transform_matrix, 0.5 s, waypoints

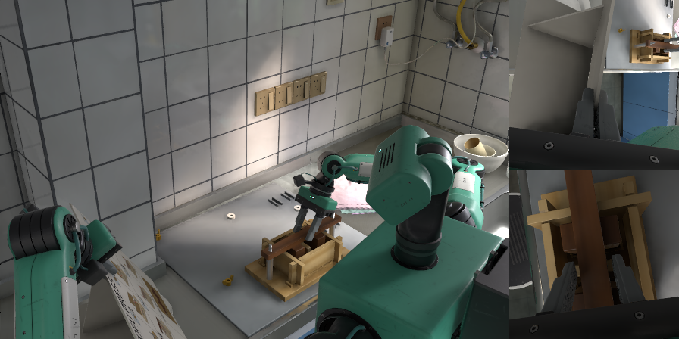R 486 -304 123, 7 46 -88, 99 -17 -1, 40. L 441 364 430, 24 -57 -78, -31 -81 50, 3. Base. Camera -224 778 1048, 55 -67 -49, -77 -64 1
right matrix: 0.155 0.986 0.066 0.486 0.871 -0.168 0.462 -0.304 0.467 -0.014 -0.884 0.123; gripper: 0.040
left matrix: 0.920 -0.314 0.237 0.441 -0.128 -0.809 -0.573 0.364 0.372 0.497 -0.784 0.430; gripper: 0.003
base: 0.000 0.000 0.000

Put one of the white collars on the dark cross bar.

right matrix: 0.154 0.986 0.069 0.487 0.871 -0.168 0.462 -0.314 0.467 -0.012 -0.884 0.141
left matrix: 0.920 -0.313 0.236 0.441 -0.127 -0.807 -0.577 0.364 0.371 0.501 -0.782 0.431; gripper: 0.000
